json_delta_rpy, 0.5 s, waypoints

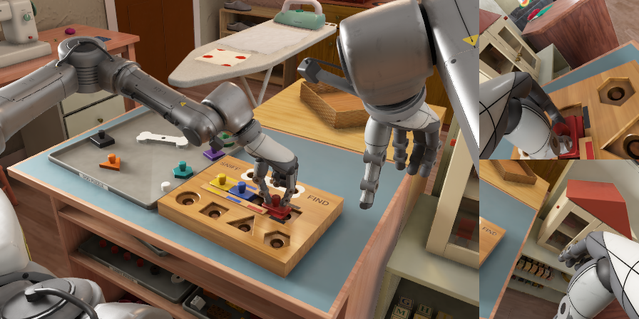R 529 -322 291, 0 0 -100, 100 0 0, 104, tips 9 -10 133, 25 112 135, 7 113 135, -11 113 131. L 631 -48 68, 3 -4 -100, -50 87 -5, 7, tips 16 -33 134, 18 -65 135, 7 -47 73, -11 -45 65. Camera 33 -536 611, 61 61 -50, 71 -70 1

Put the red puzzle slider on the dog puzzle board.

{"right": {"position": {"x": -0.1, "y": 0.3, "z": 0.0}, "rotation": {"roll": -0.1, "pitch": -0.1, "yaw": 0.0}}, "left": {"position": {"x": -4.5, "y": 32.4, "z": 0.0}, "rotation": {"roll": 0.1, "pitch": 0.2, "yaw": 0.0}, "grip": 0.00, "thumb": {"thumb_x": 0.1, "thumb_y": -4.2, "thumb_z": -1.2}, "index": {"index_x": 0.5, "index_y": 4.4, "index_z": -1.2}, "middle": {"middle_x": 0.0, "middle_y": 0.0, "middle_z": 0.2}, "ring": {"ring_x": 0.0, "ring_y": 0.0, "ring_z": 0.1}}}
